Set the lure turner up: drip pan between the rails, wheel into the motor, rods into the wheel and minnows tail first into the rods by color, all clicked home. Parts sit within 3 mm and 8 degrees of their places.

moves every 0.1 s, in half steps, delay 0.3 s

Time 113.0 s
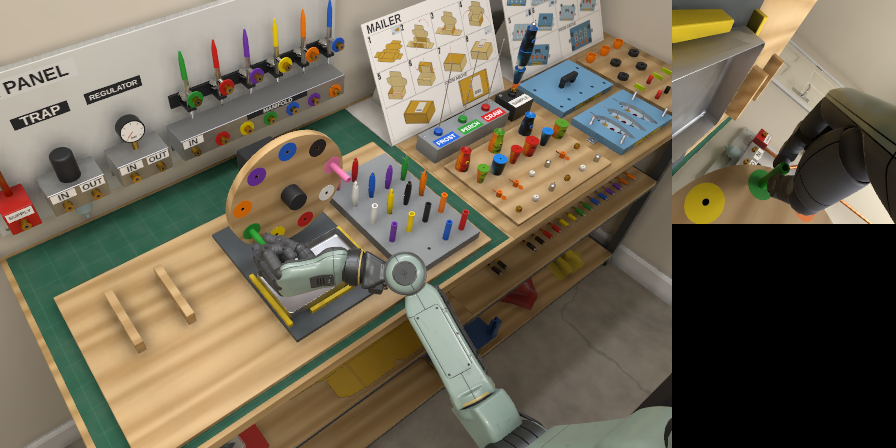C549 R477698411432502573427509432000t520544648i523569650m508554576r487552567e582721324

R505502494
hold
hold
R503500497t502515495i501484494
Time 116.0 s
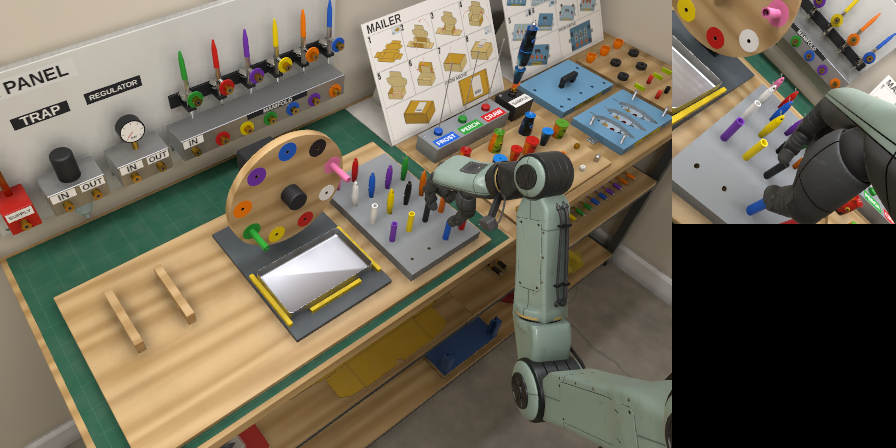C549 R564702437496599514434487574016t519532648i520581650m508552589r487549580e596710351

R500502500
hold
hold
R498516499i500499500
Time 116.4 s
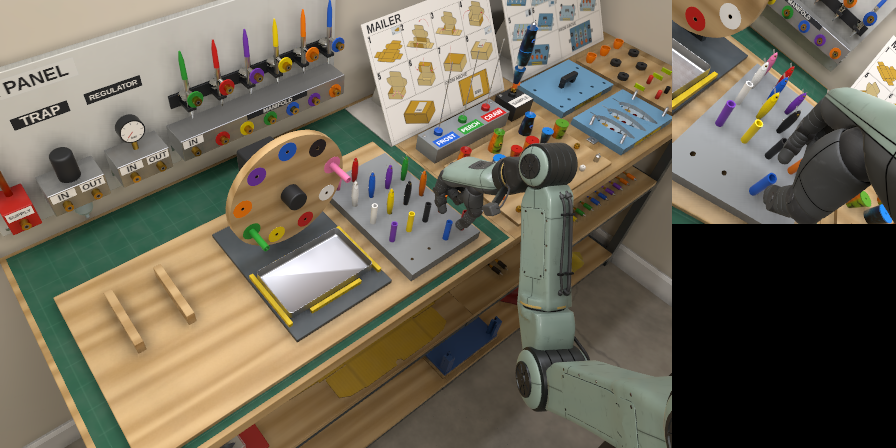C549 R568705439496600505440494580016t519532648i520581650m508552589r487549580e597709353

R500530497t500504500i500495500
R501532498
R500524500t500504500i500495500
R500512500t500503500i500495500
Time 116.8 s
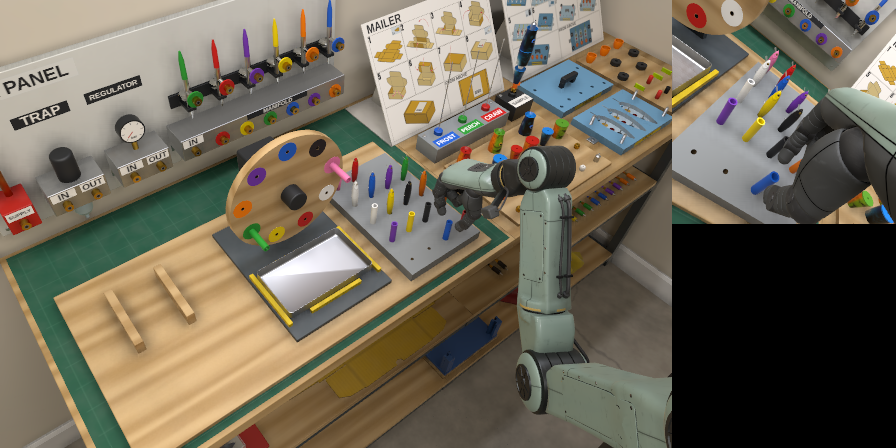C549 R568708439496600505440494579015t519532648i521580650m508552589r487549580e597710352

Rt500503500i500495500
R500500500t500503500i501495500
Rt500503500i501495500
Rt500503500i501495500
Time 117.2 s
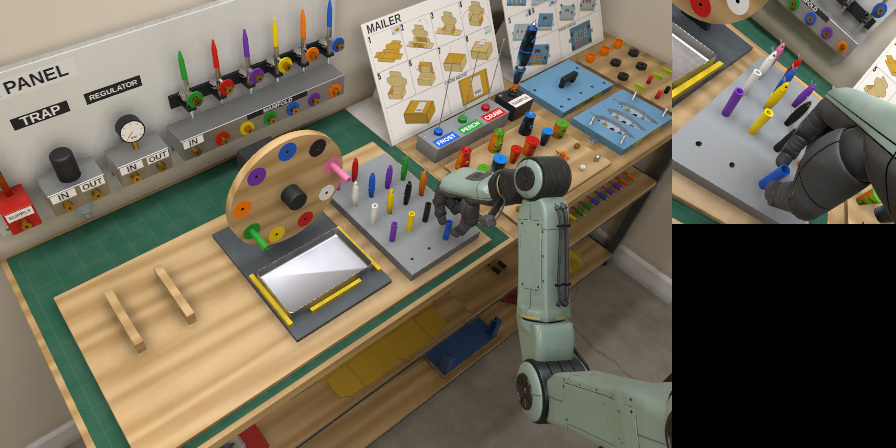C549 R568712439496600505440494579007t519537648i521573650m508552589r487549580e597712349

Rt500504500
R498492499503500500500t500502500i500497499
R497482497504498501500t501505498i501493497m500500498r500500498
R491466492513494503500t501509497i501490496m500500496r500500496
